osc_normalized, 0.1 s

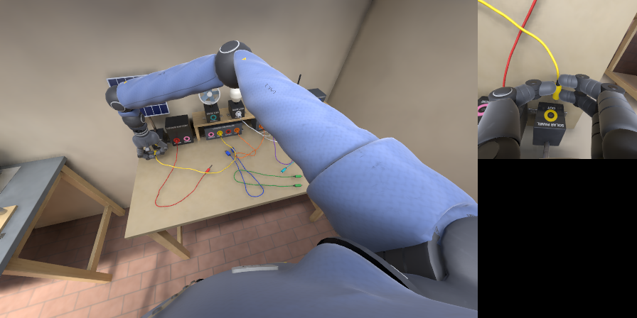R 814 266 915, 15 5 -99, -12 99 4, 3, tips 0 -14 159, 15 11 159, -15 13 161. Base. Head -15 49. Camera 133 -20 1561, 63 -17 -76, -26 -97 0

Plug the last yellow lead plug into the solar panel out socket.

[0.083, -0.001, -0.036, 0.000, 0.000, 0.000, 1.00, 0.000, 0.009, -0.008, 0.000, 0.000, 0.000, 0.000, -0.007, -0.008, 0.000, 0.000, 0.000, 0.000, 0.000]
